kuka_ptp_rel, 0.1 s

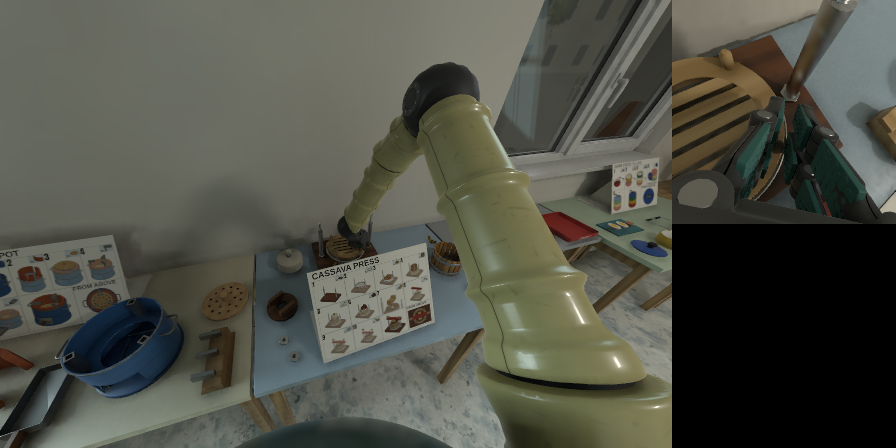R joints 123 3 11 99 77 34 135, 862 -233 115, 48 -37 -80, -61 -79 -1, 12. Torso joints 655. Base. Camera 137 -13 778, 79 -11 -60, -14 -99 0

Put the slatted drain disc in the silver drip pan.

PTP_REL {A1 -0.39, A2 -0.02, A3 0.03, A4 -0.04, A5 -0.56, A6 0.11, A7 0.61}
GRIP(0.0)
